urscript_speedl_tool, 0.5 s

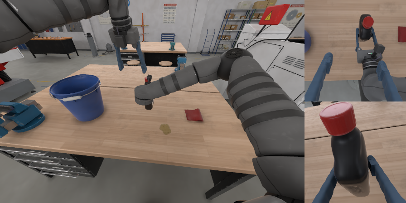R -26 393 587, 5 54 84, 100 0 -6, 57. L -94 172 479, 6 97 26, 96 1 -27, 105. Camera 580, 0 62 79, 100 0 0

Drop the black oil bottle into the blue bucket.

speedl(in_tool([-0.020, -0.070, -0.052, 0.13, 0.00, -0.09]), a=5) # right
rq_move(158) # right
speedl(in_tool([0.048, 0.014, 0.033, 0.12, 0.05, -0.51]), a=5) # left
rq_move(39) # left
